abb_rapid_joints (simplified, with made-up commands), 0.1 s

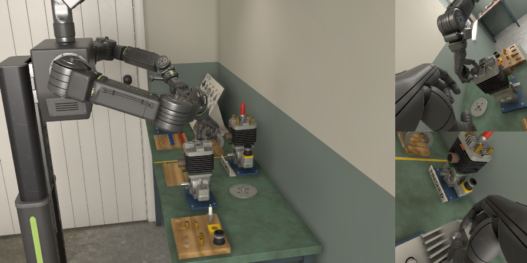R joints 71 19 -89 93 50 -66 49, 516 33 215, -14 -8 -99, 86 49 -16, 9, tips 15 24 90, 15 54 91, 5 37 58, -8 35 50, -18 35 45. L joints 77 80 -92 114 129 -38 -61, 447 228 313, 12 -29 -95, -35 88 -31, 18, tips 14 -18 90, 14 -60 91, 5 -36 62, -8 -34 55, -18 -32 50. Torso joints 855. Base. Camera 230 -1392 776, 17 93 -34, 98 -18 -2
T_ROB_R: MoveAbsJ [70.6,19.3,-88.7,92.6,50.4,-66.1,49.4], v10, fine, tool0;
T_ROB_R: g_MoveTo 9.2;
T_ROB_R: Set_thumb [14.7,23.8,90.4];
T_ROB_R: Set_index [14.8,54.3,91.4];
T_ROB_R: Set_middle [5.2,36.8,57.6];
T_ROB_R: Set_ring [-8.0,34.8,50.3];
T_ROB_R: Set_little [-18.3,34.7,44.7];
T_ROB_L: MoveAbsJ [77.5,79.7,-91.6,113.9,128.8,-37.8,-60.7], v10, fine, tool0;
T_ROB_L: g_MoveTo 17.9;
T_ROB_L: Set_thumb [13.8,-17.9,90.3];
T_ROB_L: Set_index [14.0,-60.4,91.5];
T_ROB_L: Set_middle [5.2,-36.5,62.1];
T_ROB_L: Set_ring [-8.4,-34.0,55.2];
T_ROB_L: Set_little [-18.2,-32.5,49.8];
Set_torso [855.1];
Set_base [0.0,0.0,0.0];

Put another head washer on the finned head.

T_ROB_R: MoveAbsJ [70.7,19.3,-88.7,92.6,50.5,-66.2,49.4], v10, fine, tool0;
T_ROB_R: g_MoveTo 8.8;
T_ROB_R: Set_thumb [14.7,24.2,90.4];
T_ROB_R: Set_index [14.6,54.9,91.4];
T_ROB_R: Set_middle [5.2,36.4,61.1];
T_ROB_R: Set_ring [-8.0,32.8,53.2];
T_ROB_R: Set_little [-17.7,33.2,47.2];
T_ROB_L: g_MoveTo 18.3;
T_ROB_L: Set_thumb [13.8,-17.8,90.3];
T_ROB_L: Set_index [14.1,-60.1,91.4];
T_ROB_L: Set_middle [5.2,-36.5,61.7];
T_ROB_L: Set_ring [-8.4,-34.2,55.3];
T_ROB_L: Set_little [-17.4,-32.7,50.1];
Set_base [0.1,0.0,0.0];
